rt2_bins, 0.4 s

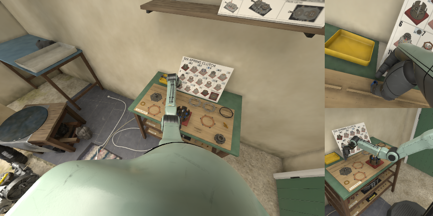R 783 258 50, 6 22 -97, 97 -24 0, 8, tips 19 37 149, 21 75 151, 7 53 90, -13 48 79. Base. Camera 58 21 767, 53 25 -81, 43 -90 0

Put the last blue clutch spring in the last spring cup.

0 128 129 123 128 128 128 237 128 128 128 128 128 128 128 128 128 128 128 128 128 128 128
